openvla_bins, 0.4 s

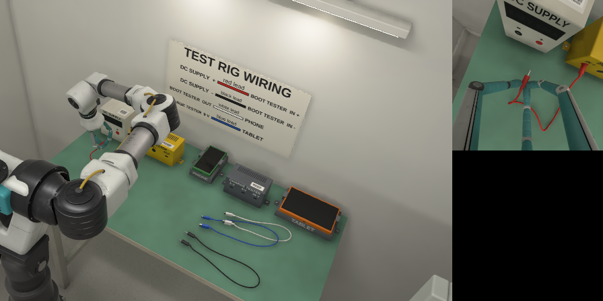R -478 -21 1642, 1 54 84, 82 47 -31, 5, tips 0 -20 197, 4 -1 199, -2 -1 198. Base. Camera 1233, 16 -72 -68

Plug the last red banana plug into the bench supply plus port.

131 128 135 129 125 125 34 128 122 131 135 132 134 121 132 133 128 128 128
